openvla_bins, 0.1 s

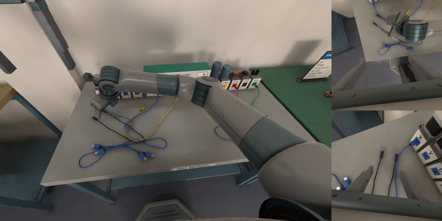R -300 -1 657, -44 41 80, 46 -67 59, 80. L -301 -108 316, 0 66 75, 99 -9 8, 128. Base. Camera 591, 0 -66 -75

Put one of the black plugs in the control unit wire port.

119 121 138 128 128 129 159 128 128 128 128 128 128 255 128 128 128
